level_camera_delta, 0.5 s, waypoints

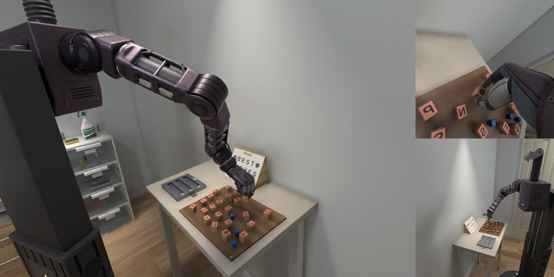R 88 432 646, 0 100 0, 85 0 -53, 9, tips 13 23 104, 13 53 105, 5 37 56, -8 33 50, -18 33 46. Base. Camera 491, -4 30 95, 99 11 0

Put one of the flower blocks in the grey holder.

R403495592500433500491t501510497i501491497m500500497r500501497l500501498 B500500500
